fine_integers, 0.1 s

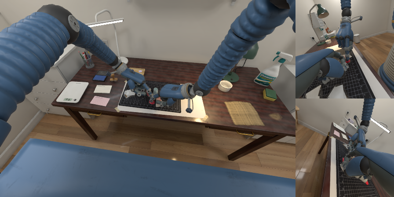R 627 -35 24, 13 5 -99, 43 90 10, 0, tips 56 124 151, 50 176 193, 9 64 103, -19 60 95. L 685 169 18, -26 -12 -96, -13 99 -9, 0, tips 56 -124 151, 50 -176 193, 9 -65 103, -18 -60 95. Camera 100 13 703, 64 9 -76, 15 -99 0
62654,-3473,2394,6714,29487,1128,0,5556,12394,15088,5021,17560,19308,929,6418,10311,-1851,5993,9482,68541,16909,1846,1747,-28592,1572,0,5597,-12366,15132,5015,-17574,19333,934,-6456,10311,-1793,-6012,9516

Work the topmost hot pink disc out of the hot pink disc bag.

62660,-3495,2335,6732,29490,1049,0,5547,12387,15085,4936,17515,19354,927,6416,10322,-1855,5995,9470,68536,16916,1806,1729,-28595,1521,0,5595,-12385,15105,5011,-17498,19341,937,-6458,10300,-1790,-6015,9505
